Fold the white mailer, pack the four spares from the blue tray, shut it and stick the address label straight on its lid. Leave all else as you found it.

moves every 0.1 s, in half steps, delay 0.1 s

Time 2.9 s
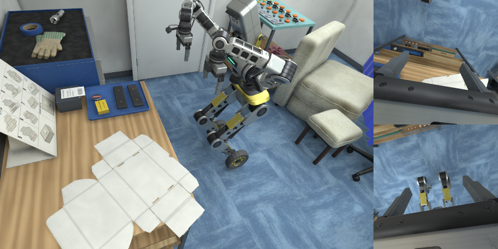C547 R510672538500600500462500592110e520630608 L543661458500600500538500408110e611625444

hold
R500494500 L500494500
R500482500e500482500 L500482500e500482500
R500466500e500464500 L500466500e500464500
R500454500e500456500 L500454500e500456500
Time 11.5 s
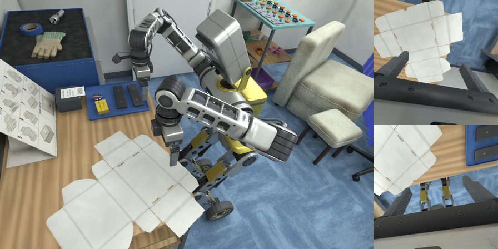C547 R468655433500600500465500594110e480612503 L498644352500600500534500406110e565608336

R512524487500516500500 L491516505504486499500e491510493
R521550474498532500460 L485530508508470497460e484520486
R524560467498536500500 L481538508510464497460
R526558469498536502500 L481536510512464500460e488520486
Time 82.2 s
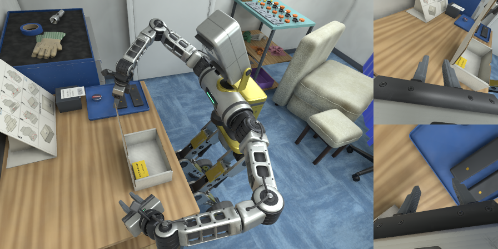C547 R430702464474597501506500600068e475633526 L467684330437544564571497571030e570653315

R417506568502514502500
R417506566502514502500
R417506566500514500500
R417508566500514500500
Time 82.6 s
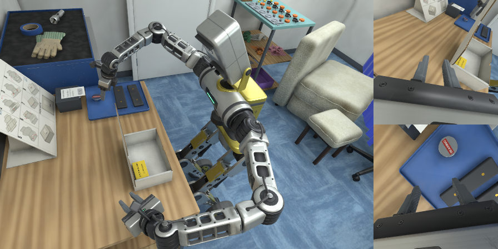C547 R411703479475597505517500599068e475638528 L467684330437544564571497571030e570653315

R424520561500512502500
R433536552500510502500
R458544533
R485544510
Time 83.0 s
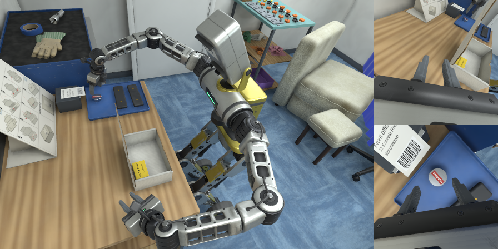C547 R396709492476597506525500597068e471644524 L467684330437544564570497571030e570653315

R498528498 L500500500
hold
R500500498500502500500
hold
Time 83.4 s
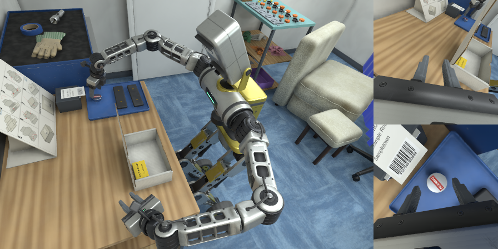C547 R395714492475597506525500597068e470647523 L467684330437544564571497571030e570653315

R500502500
R500524502
R502550502
R502552502
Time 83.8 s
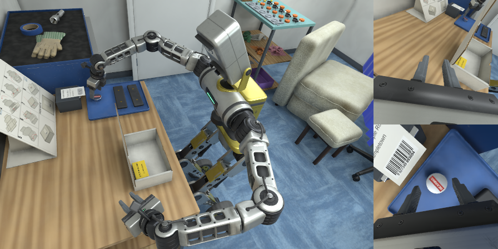C547 R395717492475597507526500597068e470648523 L467684330437544564571497571030e570653315

R502538502
R500518500
R500506500
hold
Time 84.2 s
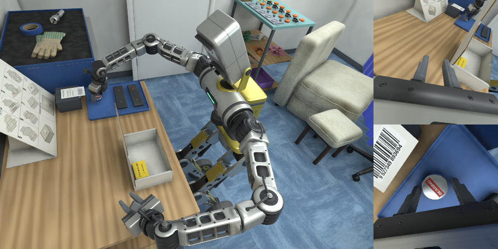C547 R395724492475597507526500597068e469651523 L467684330437544564571497571030e570653315

R500500500500500500460
R500500500500500500460
R500500500500500500460
R500500500500500500490
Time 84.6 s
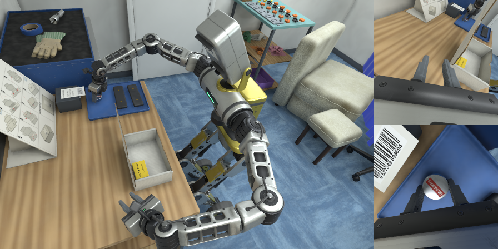C547 R395724492475597507526500597051e469651523 L467684330437544564571497571030e570653315

R500500500500500500490
R500500500500500500490
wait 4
R500456500
R504412497500498500500
R522406483500492500500
R542428467500486500500
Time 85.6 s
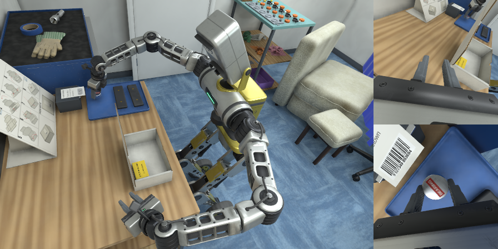C547 R395715492475597506525500597051e470647524 L467684330437544564571497571030e570653315

R563456452500478500500
R576478439500472500500e521476525
R583490436500468500500
R583492434500468498500
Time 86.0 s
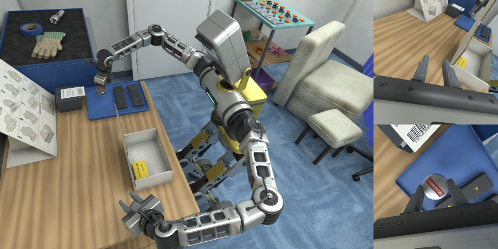C547 R406705484474596503513500599051e475641530 L467684330437544564571497571030e570653315

R585492434500470498500
R585492434500470498500
R583492434500470500500
R581492434498470500500e498482486
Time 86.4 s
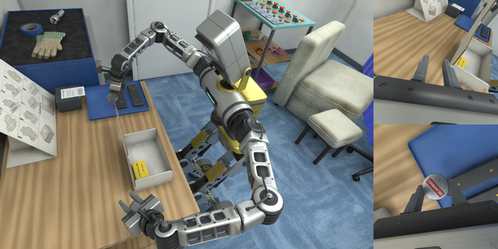C547 R427702468474597497486499599051e477639532 L467684330437544564571497571030e570653315

R578494427498472498500
R571496420500474498500
R558500413500484498500
R546500407
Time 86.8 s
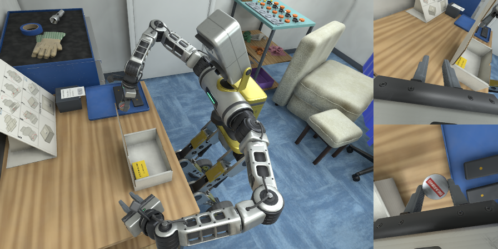C547 R442701455475597492468500595051e475635526 L467684330437544564571497571030e570653315

R537500402e478476406
R533502399
R531502397
R533504399
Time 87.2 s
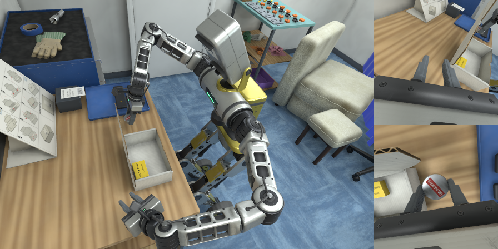C547 R452701431476597491464500593051e470631506 L467684330437544564570497571030e570653315

R533502399
R530502403
R524502424
R514502451e510496453
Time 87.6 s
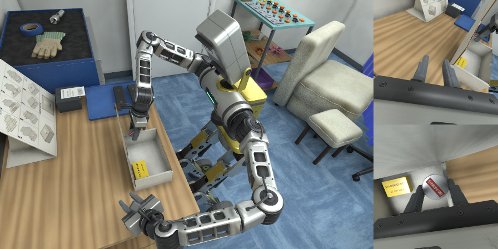C547 R460702409476597491464500593051e469631484 L467684330437544564570497571030e570653315

R507500479e507494477
Re503496494
hold
hold
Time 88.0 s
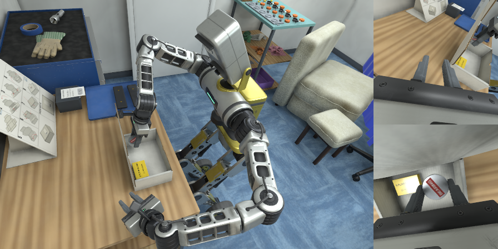C547 R462702403476597491464500593051e470631477 L467684330437544564571497571030e570653315

hold
hold
R500540500
R500580500
R500596498
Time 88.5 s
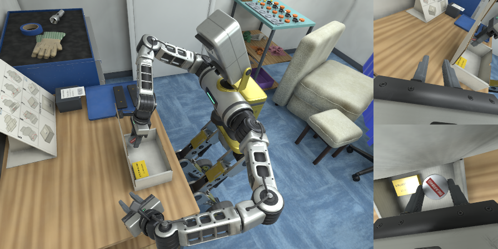C547 R462705403476597491464500593051e470632477 L467684330437544564571497571030e570653315

R500588498
R500564500
R500536502
hold
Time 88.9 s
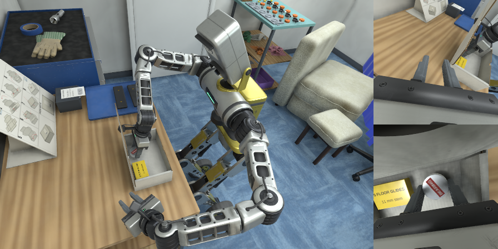C547 R462724402476597491464500593051e468641473 L467684330437544564571497571030e570653315

R500502500
hold
hold
R500502500500500500510
hold
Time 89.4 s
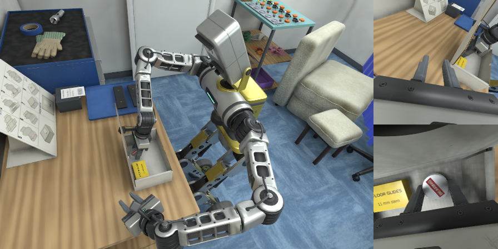C547 R462725403476597491464500593051e467642473 L467684330437544564571497571030e570653315

hold
hold
R502474500
R506432503
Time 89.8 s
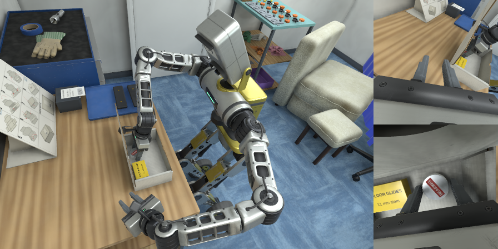C547 R462725403476597491464500593061e467642473 L467684330437544564571497571030e570653315

R505404507500502500512
R502400516
R496422532500510498500
R488456549499524496500e504470547
